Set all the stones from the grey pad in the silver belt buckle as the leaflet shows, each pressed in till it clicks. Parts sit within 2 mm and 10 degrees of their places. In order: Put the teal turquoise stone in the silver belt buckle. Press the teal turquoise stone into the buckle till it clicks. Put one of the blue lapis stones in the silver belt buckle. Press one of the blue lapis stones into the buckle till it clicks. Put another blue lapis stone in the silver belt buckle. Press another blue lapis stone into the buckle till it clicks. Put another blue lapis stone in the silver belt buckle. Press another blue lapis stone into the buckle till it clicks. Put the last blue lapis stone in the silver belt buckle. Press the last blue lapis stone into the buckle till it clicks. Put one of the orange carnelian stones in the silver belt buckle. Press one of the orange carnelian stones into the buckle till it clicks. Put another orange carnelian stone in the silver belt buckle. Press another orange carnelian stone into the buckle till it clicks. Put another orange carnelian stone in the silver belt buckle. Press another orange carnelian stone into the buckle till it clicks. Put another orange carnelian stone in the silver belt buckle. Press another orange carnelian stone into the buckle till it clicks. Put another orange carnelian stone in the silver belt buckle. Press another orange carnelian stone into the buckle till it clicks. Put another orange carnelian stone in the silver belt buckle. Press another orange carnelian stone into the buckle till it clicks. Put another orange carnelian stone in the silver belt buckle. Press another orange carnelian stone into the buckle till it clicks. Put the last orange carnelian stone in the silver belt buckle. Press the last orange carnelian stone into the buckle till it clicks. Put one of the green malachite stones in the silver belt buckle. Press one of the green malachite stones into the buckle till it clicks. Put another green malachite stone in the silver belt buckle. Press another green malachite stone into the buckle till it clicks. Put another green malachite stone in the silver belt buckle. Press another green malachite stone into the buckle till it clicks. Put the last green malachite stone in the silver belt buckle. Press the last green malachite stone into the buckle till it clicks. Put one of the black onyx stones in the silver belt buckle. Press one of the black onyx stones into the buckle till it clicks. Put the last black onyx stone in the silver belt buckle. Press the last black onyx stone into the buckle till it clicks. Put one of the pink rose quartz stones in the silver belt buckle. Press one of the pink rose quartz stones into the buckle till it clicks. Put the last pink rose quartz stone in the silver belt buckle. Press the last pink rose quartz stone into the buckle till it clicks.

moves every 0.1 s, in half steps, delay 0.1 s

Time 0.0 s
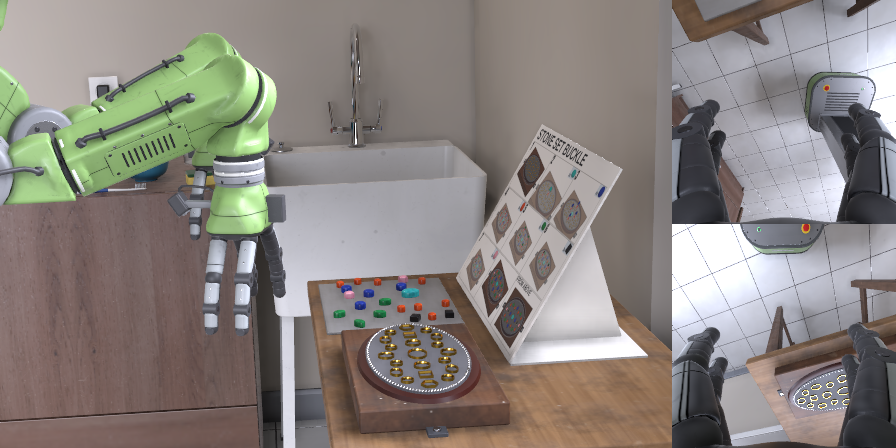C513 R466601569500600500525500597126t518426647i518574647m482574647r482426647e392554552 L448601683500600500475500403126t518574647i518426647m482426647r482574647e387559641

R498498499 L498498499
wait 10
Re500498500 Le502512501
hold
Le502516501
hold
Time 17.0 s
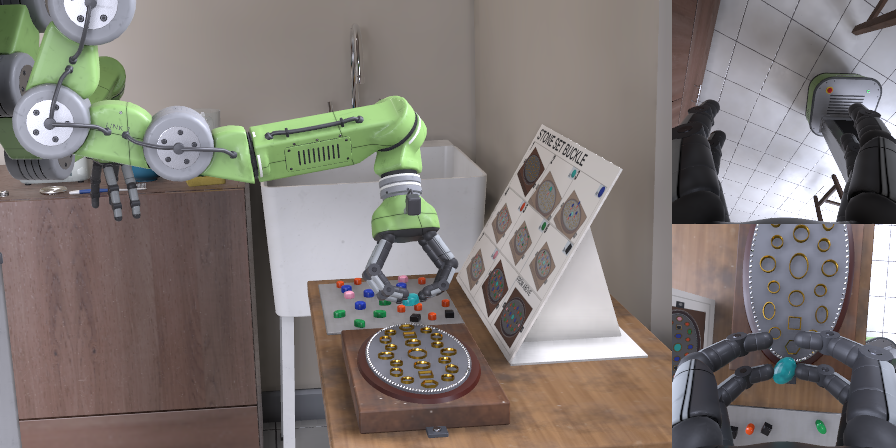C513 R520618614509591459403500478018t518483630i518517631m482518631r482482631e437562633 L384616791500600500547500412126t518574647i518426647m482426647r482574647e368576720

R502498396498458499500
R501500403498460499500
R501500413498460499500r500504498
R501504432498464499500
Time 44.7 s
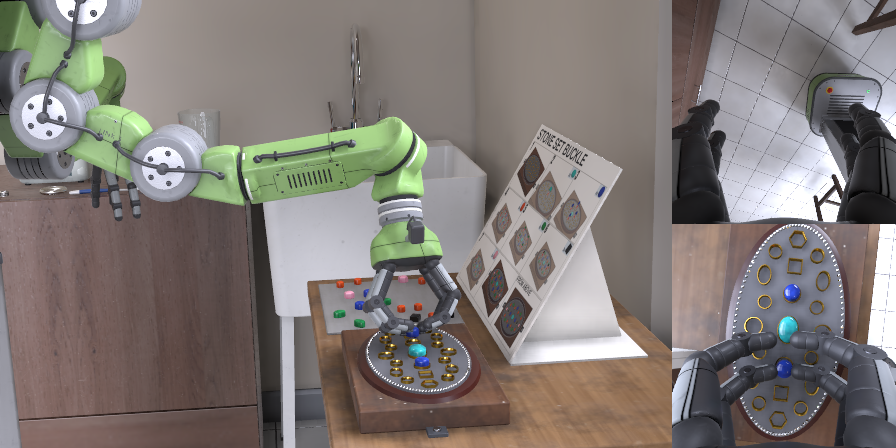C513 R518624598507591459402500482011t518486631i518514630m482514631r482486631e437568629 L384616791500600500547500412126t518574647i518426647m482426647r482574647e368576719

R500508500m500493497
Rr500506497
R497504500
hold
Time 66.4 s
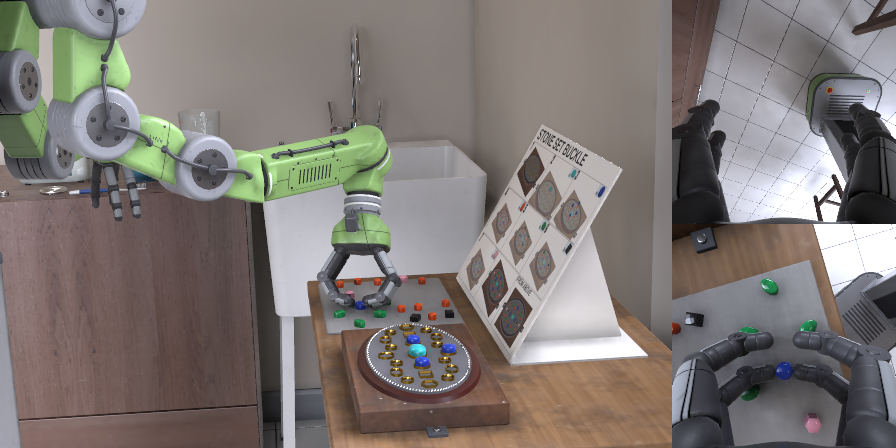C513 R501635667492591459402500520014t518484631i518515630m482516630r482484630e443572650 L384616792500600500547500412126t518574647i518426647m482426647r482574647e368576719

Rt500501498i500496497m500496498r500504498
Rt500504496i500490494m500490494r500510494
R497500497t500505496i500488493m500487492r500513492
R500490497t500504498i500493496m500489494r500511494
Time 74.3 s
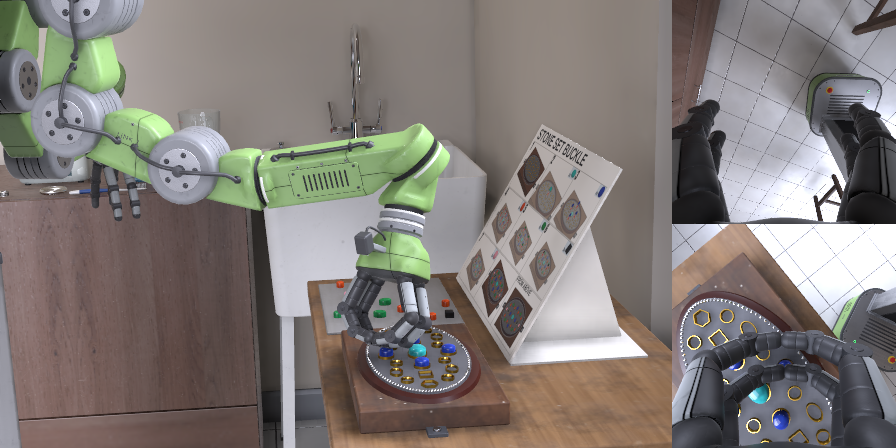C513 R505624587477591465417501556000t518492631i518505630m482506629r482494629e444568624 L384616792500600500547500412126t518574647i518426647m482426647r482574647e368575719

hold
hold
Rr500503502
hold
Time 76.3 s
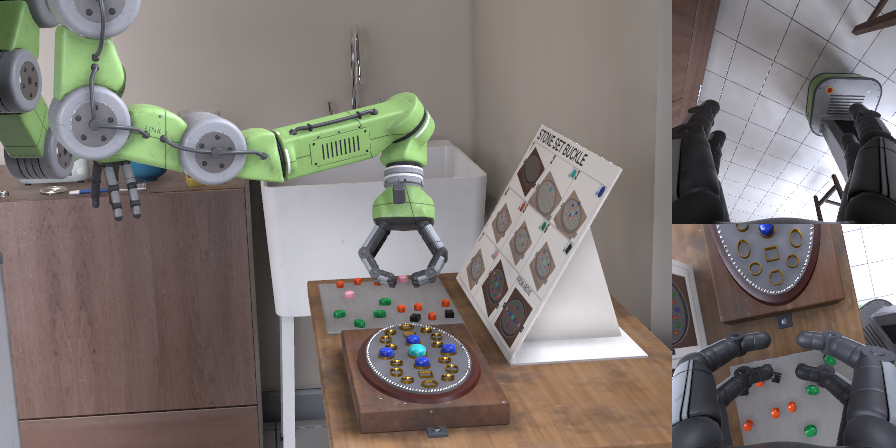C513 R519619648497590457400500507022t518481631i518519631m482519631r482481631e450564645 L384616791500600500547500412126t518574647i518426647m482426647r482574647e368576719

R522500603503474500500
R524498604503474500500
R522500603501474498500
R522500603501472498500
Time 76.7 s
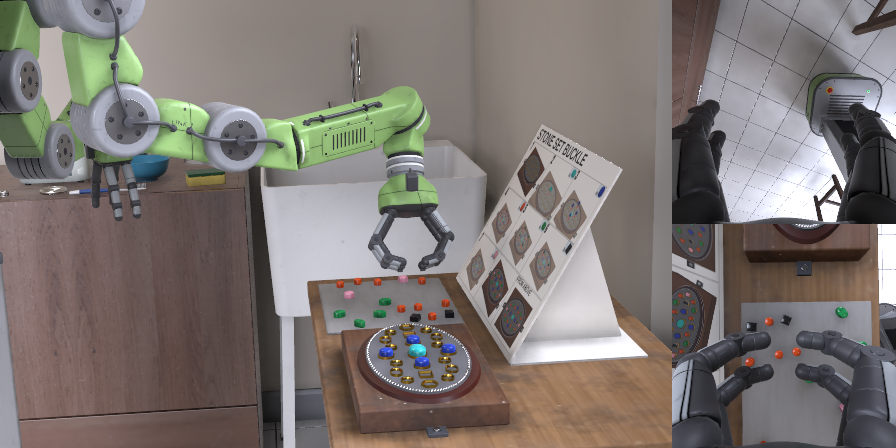C513 R524619670504590457401499489022t518481631i518519631m482519631r482481631e456562656 L384616791500600500547500412126t518574647i518426647m482426647r482574647e368576719

R522506603503472500500
R522512603503474500500
R520524593503474500500
R518536576504472498500
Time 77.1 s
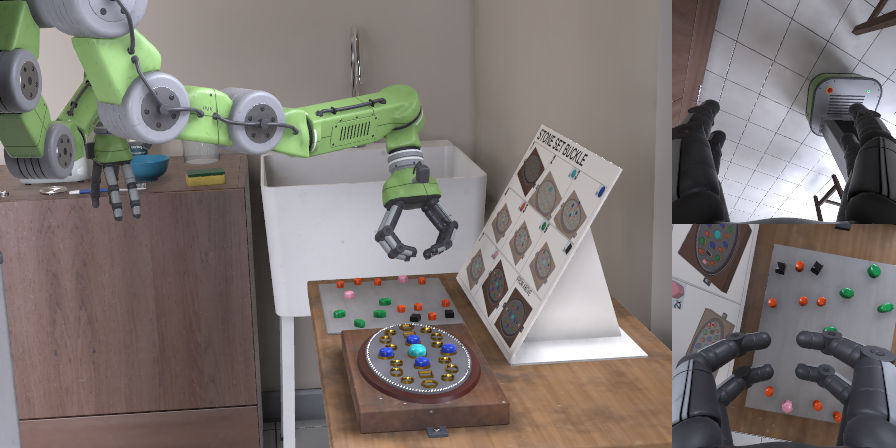C513 R529622691512590458405499470022t518481631i518519631m482519631r482481631e462558669 L384616792500600500547500412126t518574647i518426647m482426647r482574647e368576719

R514542553504476498500
R507540526503482497500
R504528508503488497500
R501514498
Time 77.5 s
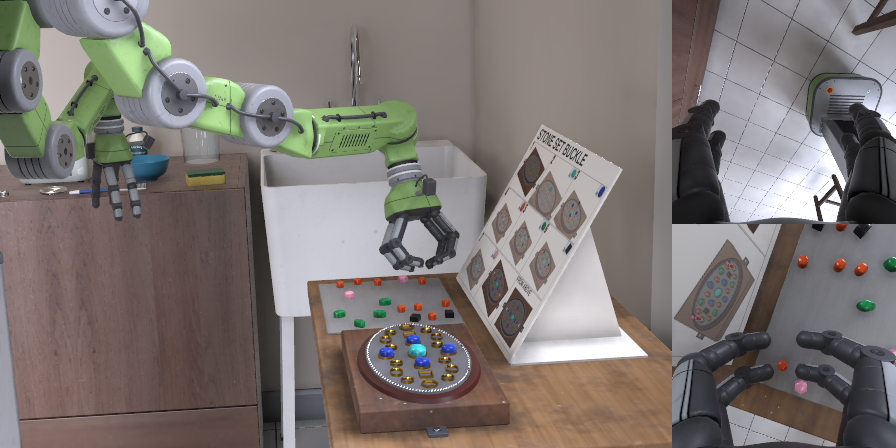C513 R531630699518590461409499458022t518481631i518519631m482519631r482481631e463558673 L384616792500600500547500412126t518574647i518426647m482426647r482574647e368576719

R501504496503498500500
hold
hold
R501508498
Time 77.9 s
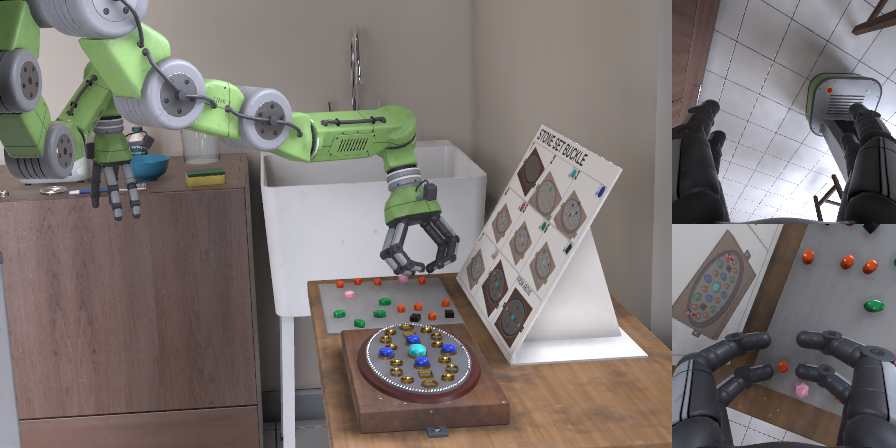C513 R531631699518591462410500457022t518481631i518519631m482519631r482481631e463559673 L384616792500600500547500412126t518574647i518426647m482426647r482574647e368576719

R501518498
R501520498
R500518497
hold
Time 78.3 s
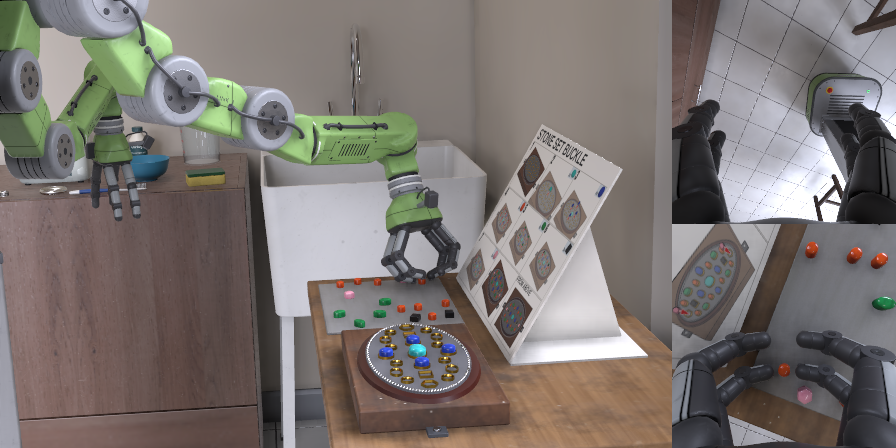C513 R532635699518591462410500457022t518481631i518519631m482519631r482481631e464559673 L384616792500600500547500412126t518574647i518426647m482426647r482574647e368576719

hold
hold
Rt500503500i500497500m500498500r500503500
Rt500505500i500495500m500495500r500505500
Ri500495500
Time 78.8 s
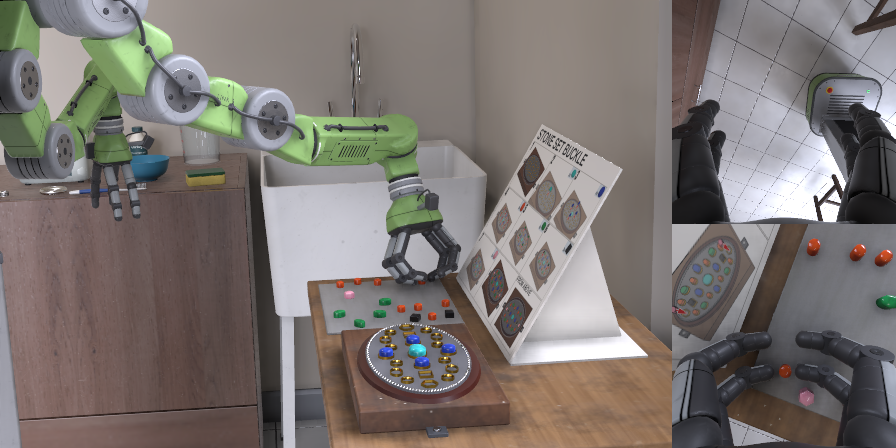C513 R532635699518591462410500457017t518484631i518517631m482517630r482484630e464559673 L384616792500600500547500412126t518574647i518426647m482426647r482574647e368576719

Rt500504500i500495500m500496501r500505501
Rt500503500i500496500m500496501
Rt500499499i500498498m500499499r500501499
R498502496t500502497i500493495m500493495r500507495
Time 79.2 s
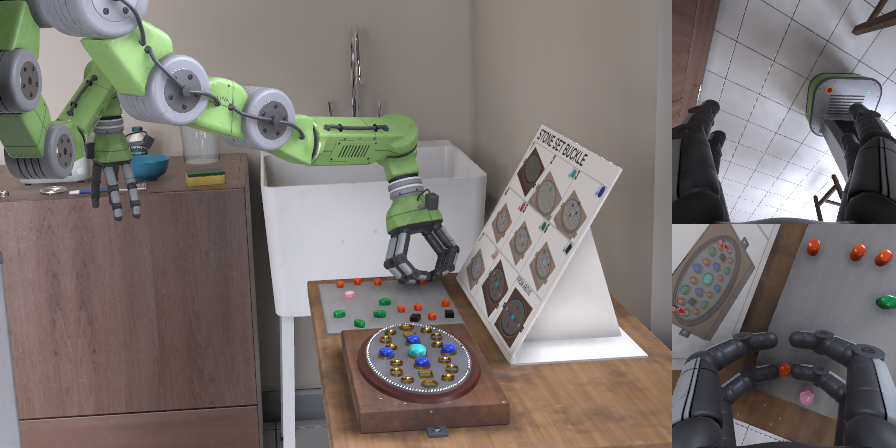C513 R532635699518591462410500457008t518487630i518512631m482513631r482487631e464559673 L384616792500600500547500412126t518574647i518426647m482426647r482574647e368576719

Rt500506495i500488492m500487492r500512492
Ri500488493m500487492r500513492
Ri500493497m500488494r500512494
Rt500501500i500499500m500491495r500510495
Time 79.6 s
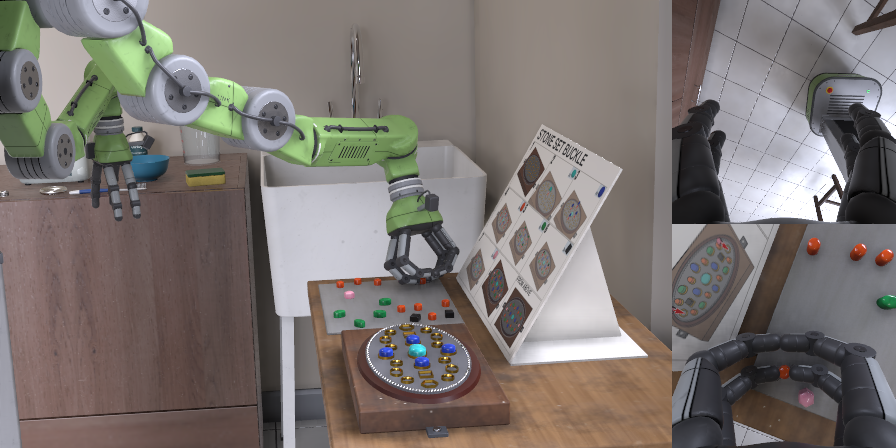C513 R532635699518591462410500457000t518491627i518504625m482512629r482488629e464559673 L384616792500600500547500412126t518574647i518426647m482426647r482574647e368576719

R500490497t500497502i500505503m500497499r500503499
R498478496t500495502i500507503m500499500r500501500
R499460486t500498503i500506505m500499502r500501502
R497448472i500504503
R497442446m500498501
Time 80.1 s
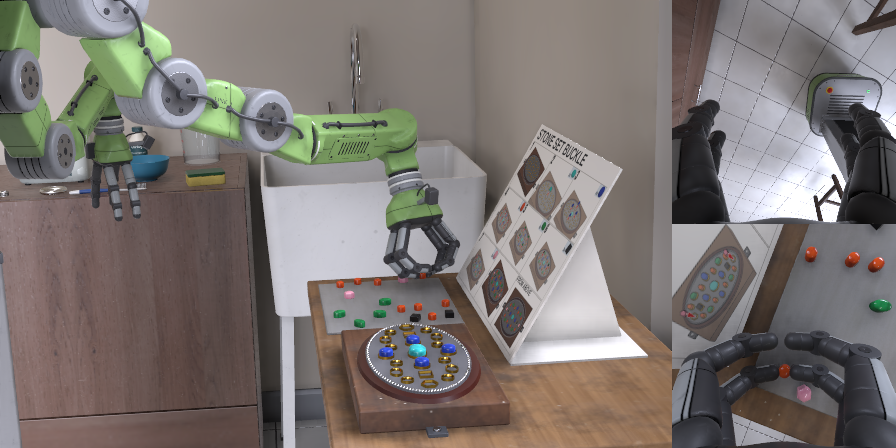C513 R532630697518591462410500457006t518488630i518510630m482513631r482487631e462560670 L384616792500600500547500412126t518574647i518426647m482426647r482574647e368576719

R496446419m500497500r500503500
R495460401
R496476394m500497499r500503499
R499488391r500504498
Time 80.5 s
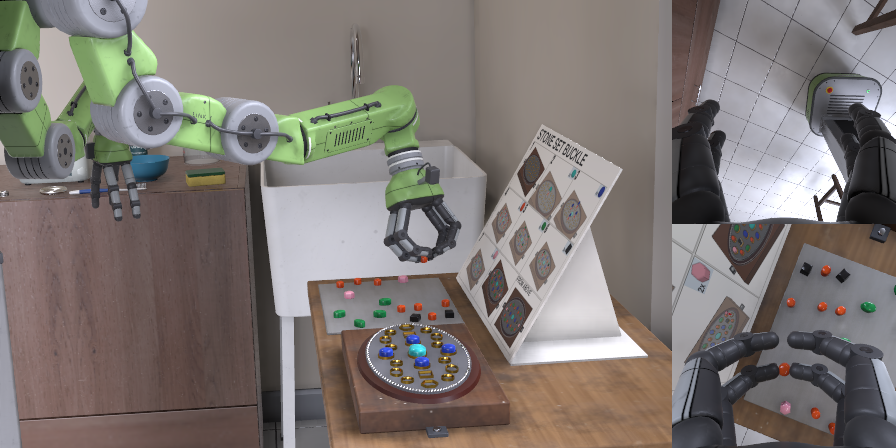C513 R531620681519591463410501456006t518488631i518511630m482513632r482487632e455564658 L384616791500600500547500412126t518574647i518426647m482426647r482574647e368575719

R497496389m500496498
R496500391
R496500391r500504497
R496500391m500496497
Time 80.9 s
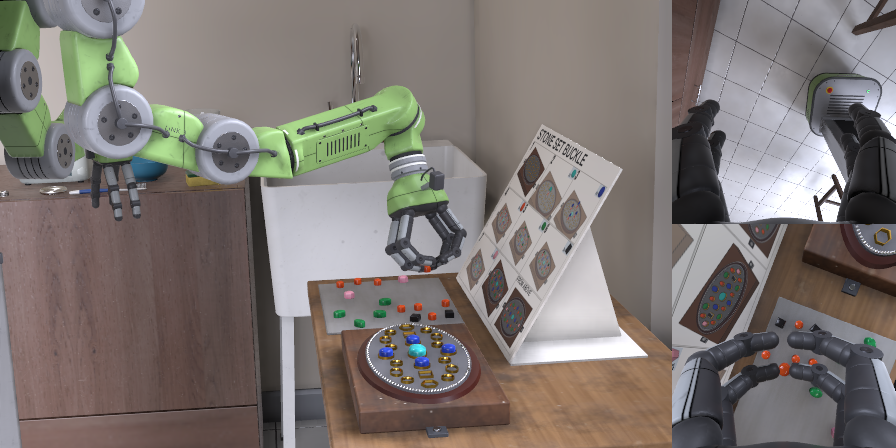C513 R531619659518591463410501457006t518488631i518511630m482512632r482488632e449568647 L384616791500600500547500412126t518574647i518426647m482426647r482574647e368575719

R496500391
R496500391m500495497r500504497
R496498394r500505497
R495498393
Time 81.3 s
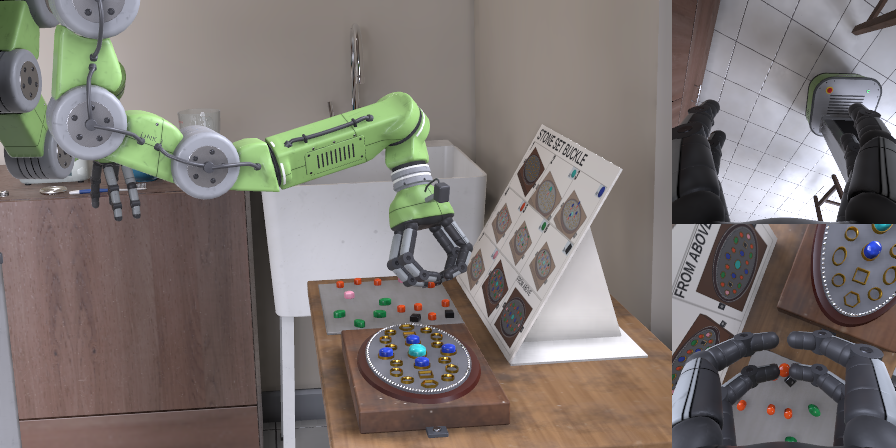C513 R530620637518591463410500457006t518488631i518511630m482512631r482488631e444570638 L384616791500600500547500412126t518574647i518426647m482426647r482574647e368576719

R496498394
R496500391
R496500391
R495498393m500495497
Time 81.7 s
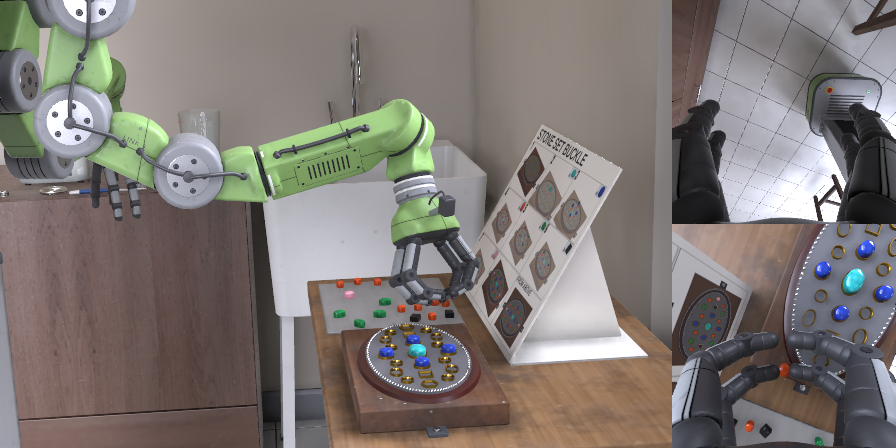C513 R529619614518591463410500457006t518488631i518511630m482512631r482488631e442571632 L384616791500600500547500412126t518574647i518426647m482426647r482574647e368576719

R495500395m500494497r500506497
R496500394
R496498394
R495498393
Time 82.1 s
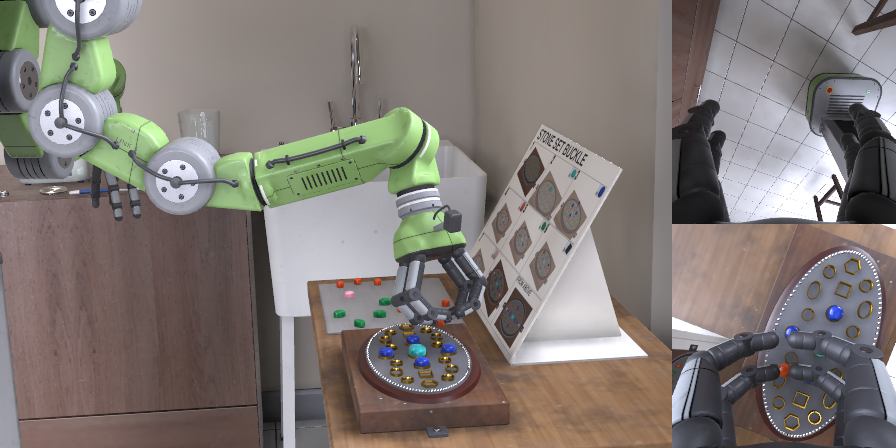C513 R529620593518591463410500457006t518488631i518511630m482512631r482488631e442572626 L384616791500600500547500412126t518574647i518426647m482426647r482574647e368576719

R496498394
R494500405m500494497
R494502418r500507497
R497508441
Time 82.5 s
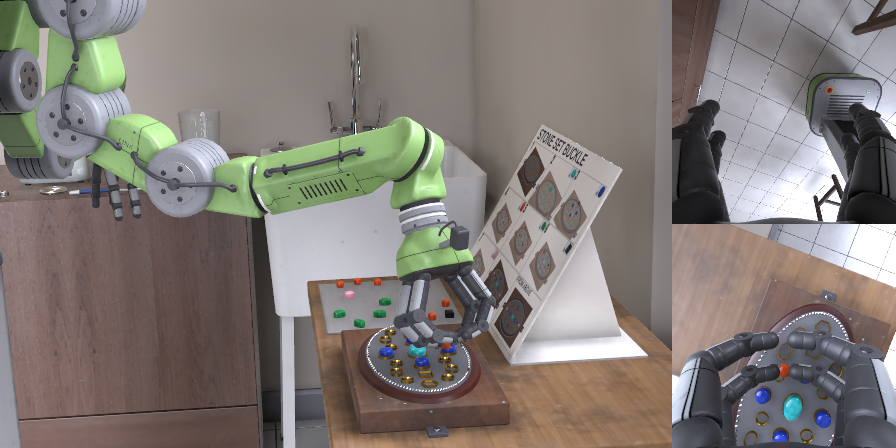C513 R528620572518591463410500457006t518488631i518511630m482512631r482488631e445571620 L384616791500600500547500412126t518574647i518426647m482426647r482574647e368576719

R497514462m500493497
R498508483
Re494484501
Re496484502 Le500502500
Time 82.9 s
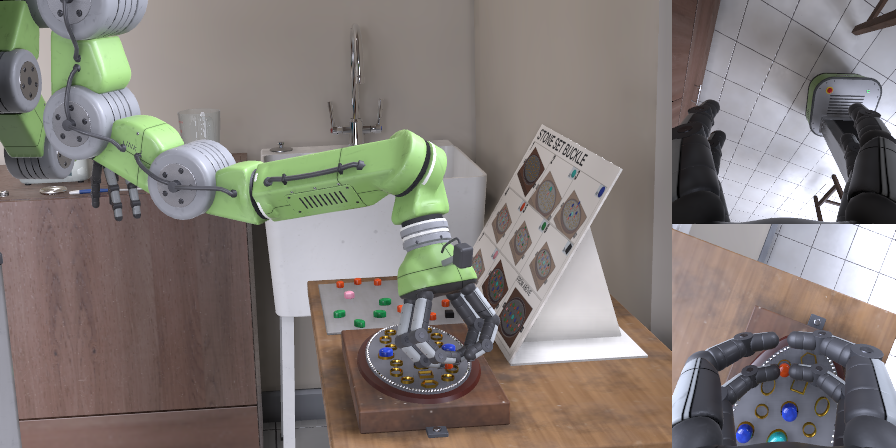C513 R528622565518591462410500457006t518488631i518511630m482512631r482488631e446571618 L384616791500600500547500412126t518574647i518426647m482426647r482574647e368576719

Rr500507497
hold
R497500500
hold
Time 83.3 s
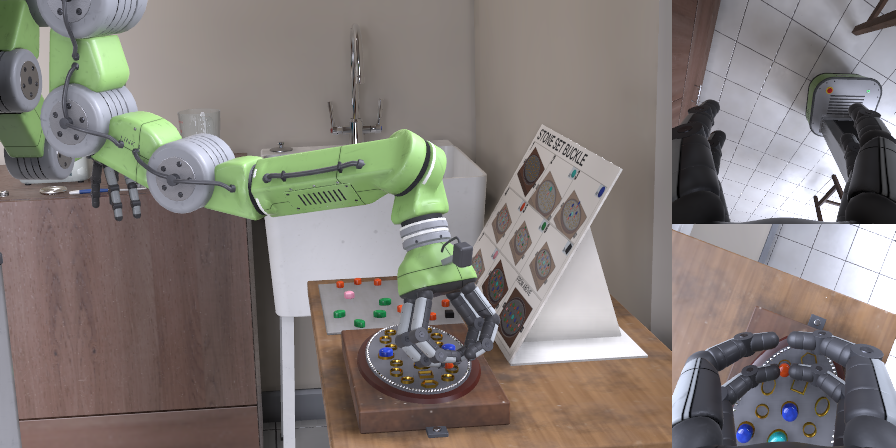C513 R528622565518591462410500457006t518488631i518511630m482512631r482488631e446569618 L384616791500600500547500412126t518574647i518426647m482426647r482574647e368576720

R497502500
R497508500m500492496r500508496
R497516500
R497518500
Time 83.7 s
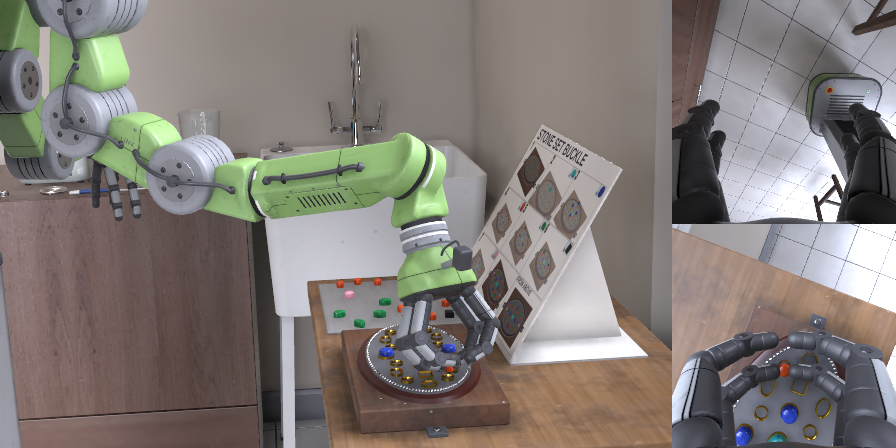C513 R528624565518591462410500457006t518488631i518511630m482512631r482488631e445570618 L384616791500600500547500412126t518574647i518426647m482426647r482574647e368576720

R497514500
R497506500
hold
hold
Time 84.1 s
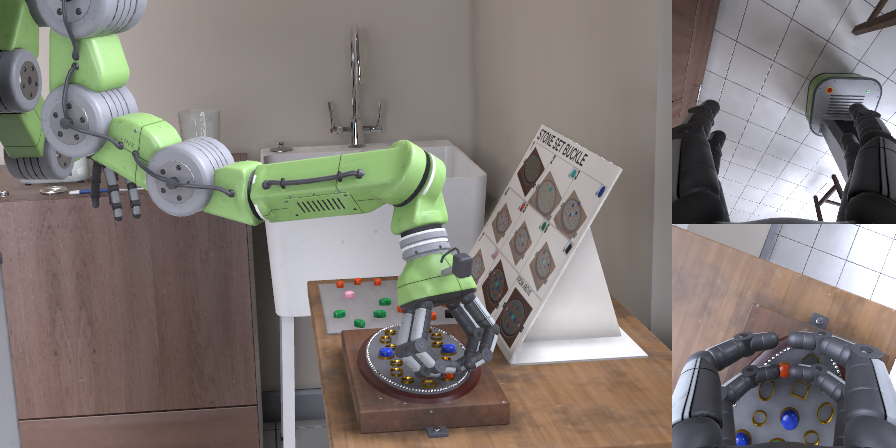C513 R528625565518591462410500457006t518488631i518511630m482512631r482488631e445570618 L384616791500600500547500412126t518574647i518426647m482426647r482574647e368576720

Rt500497500i500504500m500496497r500504497
Rt500493500i500508500m500501497r500499497
Rm500502497r500497497
Rm500503498r500497498
Rm500504500r500496500
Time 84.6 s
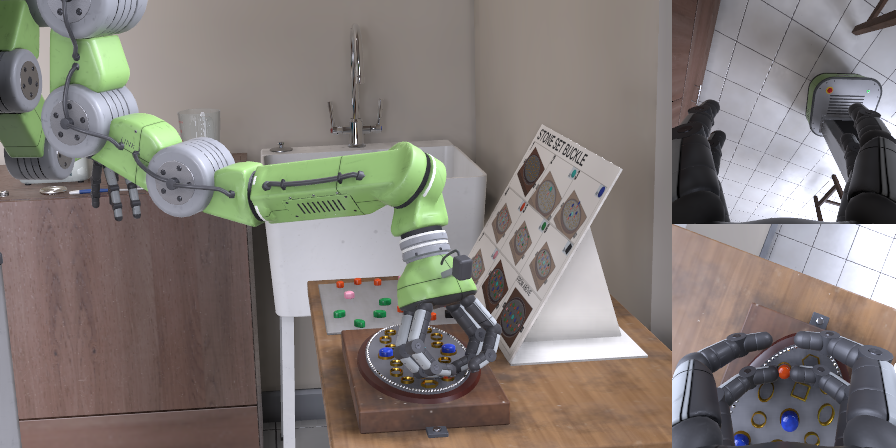C513 R528626565518591462410500457020t518482631i518518630m482514628r482486627e445570618 L384616791500600500547500412126t518574647i518426647m482426647r482574647e368576720

Rm500504502r500496502
R498496499m500504503r500496503
R498490499
R498484499
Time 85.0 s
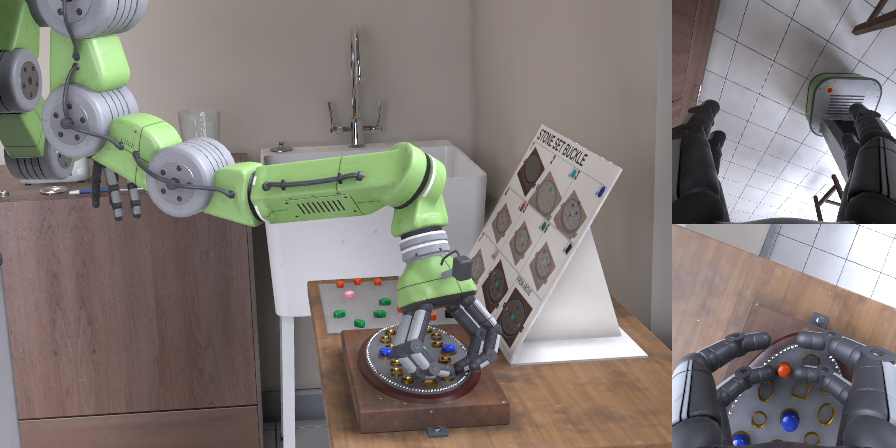C513 R528626565518591462410500457021t518481631i518519630m482518630r482482630e445570618 L384616791500600500547500412126t518574647i518426647m482426647r482574647e368576720

R497480500
R497482500
R497488500
hold
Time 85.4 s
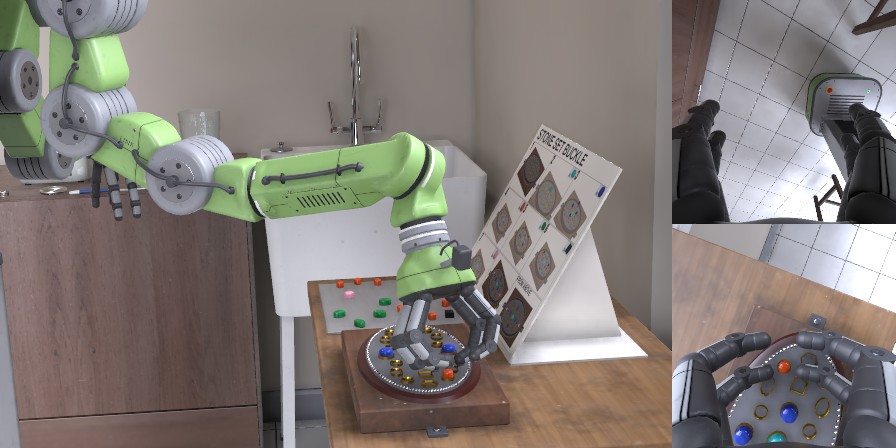C513 R528622565518591462410500457021t518481631i518519630m482519630r482481630e445569618 L384616791500600500547500412126t518574647i518426647m482426647r482574647e368576720

hold
Rt500502500
R498500499t500506500i500495500m500495500r500505500
hold
R498500499t500504500i500495500m500495500
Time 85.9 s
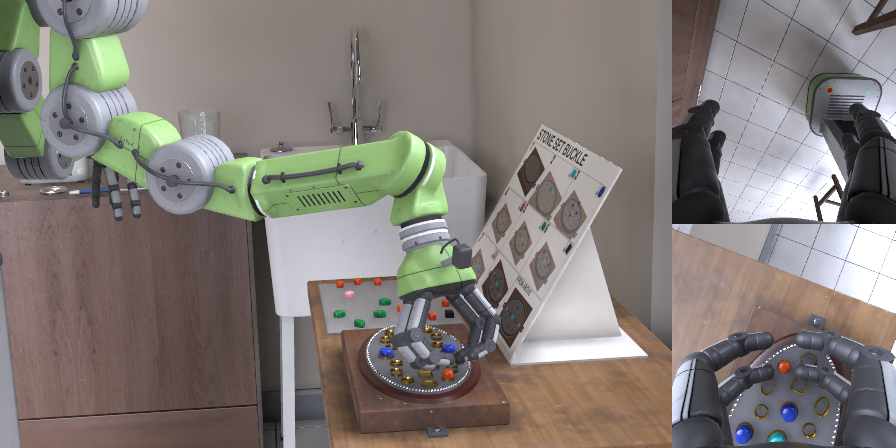C513 R528623565518591462410500457013t518486631i518516631m482516631r482484630e445569618 L384616791500600500547500412126t518574647i518426647m482426647r482574647e368576720

Rt500503500i500495500m500495500r500505500
Ri500495500m500495500r500505500
R497500500t500503500i500495500m500495500r500505500
Rt500503500i500495500m500495500r500505500
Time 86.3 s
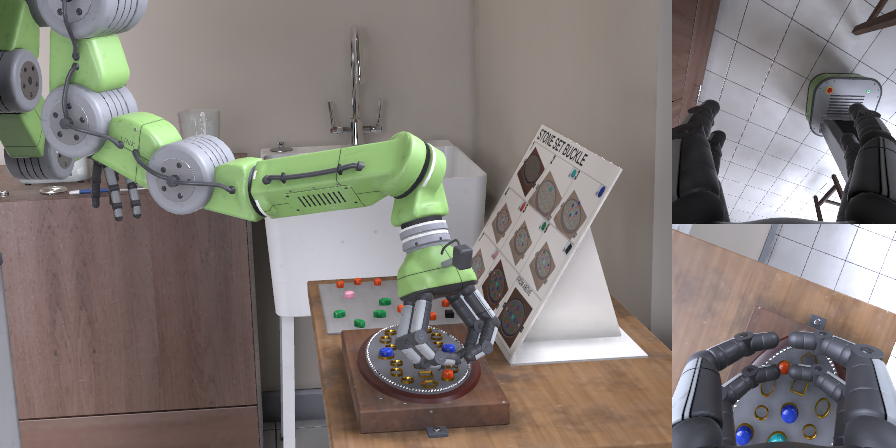C513 R528623565518591462410500457005t518489631i518510631m482510631r482490630e445569618 L384616791500600500547500412126t518574647i518426647m482426647r482574647e368576720

R498502499t500504500i500495500m500495500r500505500
R500510497t500504500i500495500m500495500r500505500
R501518496t500504500
R499526494t500502498i500496498m500495498r500504498
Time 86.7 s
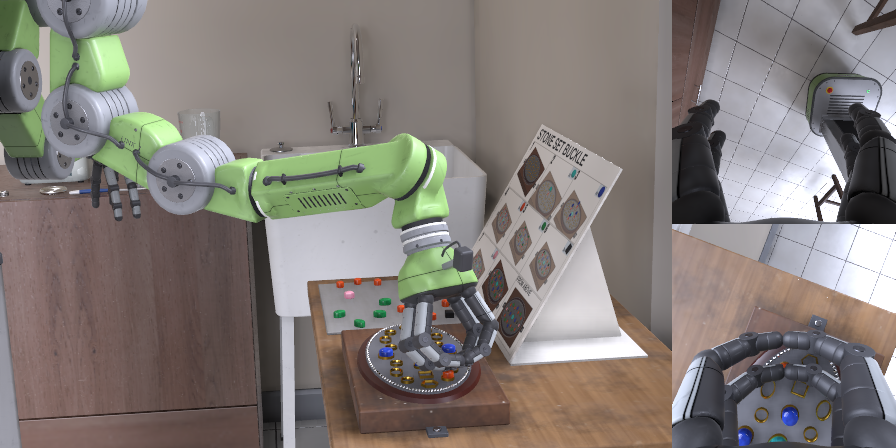C513 R528623565518591462410500457000t518493631i518506631m482507630r482493630e446570618 L384616791500600500547500412126t518574647i518426647m482426647r482574647e368576720

R501534493
R501534493r500504499
Rt500502499
hold
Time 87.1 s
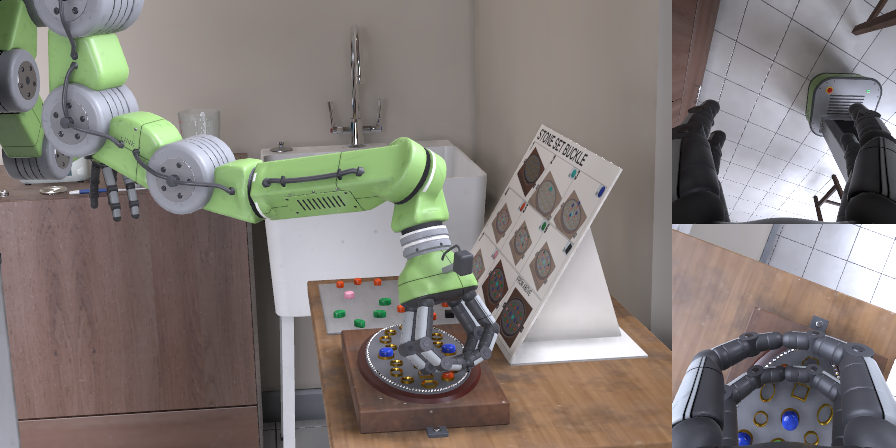C513 R529624564519591462410501457000t518493630i518505631m482507628r482494628e447570617 L383617792500600500547500412126t518574647i518426647m482426647r482574647e368576720

R498530496499500502500
hold
R500526497
R498514499t500499499i500501499m500499502r500499502
R498498506t500492501i500508500m500506503r500492503
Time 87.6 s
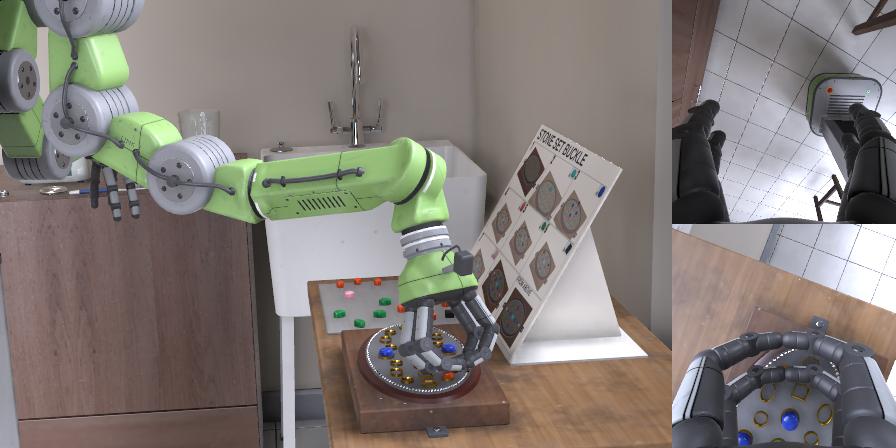C513 R528624564519591462410501456000t518493630i518506631m482507628r482494628e447570617 L384616792500600500547500412126t518574647i518426647m482426647r482574647e368576719

R496482530t500489502i500512500m500511503r500488503
R495468557498498499500t500491500i500511500m500512502r500489502
R487472582498496499500i500507500m500508501
R483484600500494500500m500503500
